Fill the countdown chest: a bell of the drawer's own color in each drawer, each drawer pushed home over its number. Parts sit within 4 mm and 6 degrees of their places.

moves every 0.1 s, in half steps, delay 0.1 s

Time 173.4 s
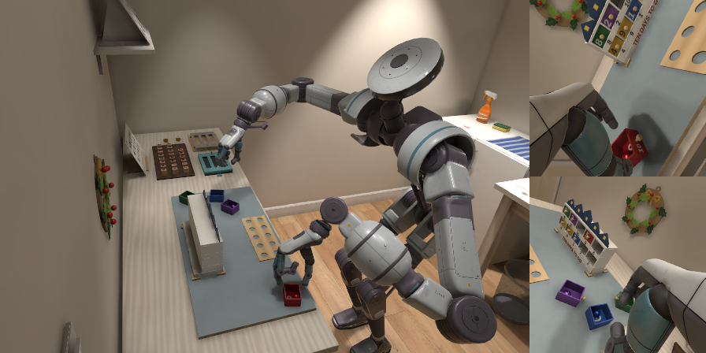C530 R469691595490599489434485426018t524532633i525585635m509555592e556641714 L531711452502590457600500504036t521481653i521403654m509446593e641700410

L544498474523500501500
L559498466531500502500
L554496469529500501500
L538498479521500500500
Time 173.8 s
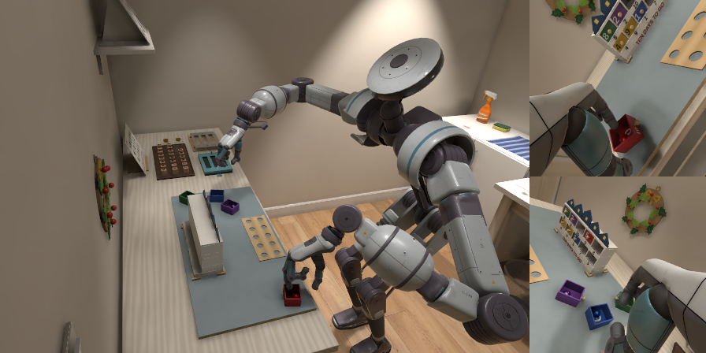C530 R469691595490599489434485426018t524532633i525585635m509555592e556641714 L540711447501596472600500503036t521481653i521403654m509446593e656693406

L518506491511500499500
L505516497
L500520500
L500520500
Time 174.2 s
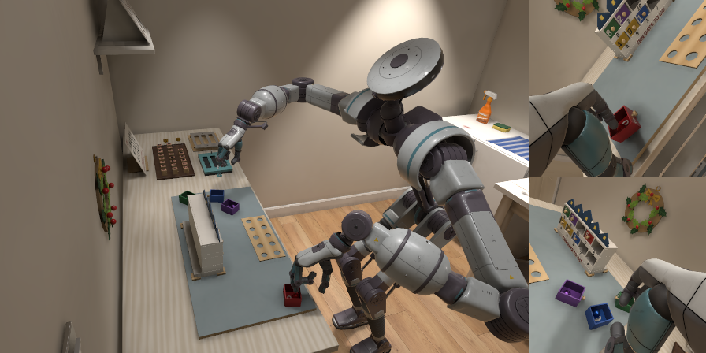C530 R469691595490599489434485426018t524532633i525585635m509555592e556641714 L543713446501598479600500503036t521481653i521403654m509446593e666686404

L501514498
L500508500
L495506503
L490506505
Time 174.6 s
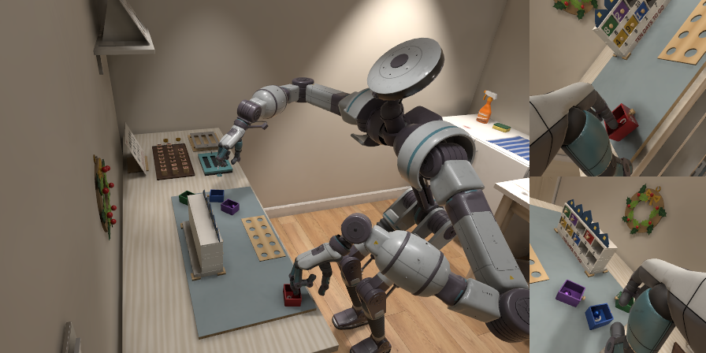C530 R469690595490599489434485426018t524532633i525585635m509555592e556641714 L543715446501598478600500503036t521481653i521403654m509446593e667687404

L486506504i500501500
L486504504
L488504505
L487502506
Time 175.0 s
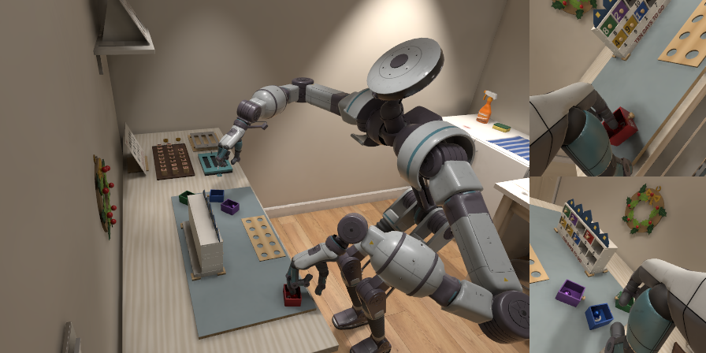C530 R469691595490599489434485426018t524532633i525585635m509555592e556641714 L541716447501598479600500503036t521481653i521403654m509446593e664690405

L487504506
L488502505
L493502502
L497498501
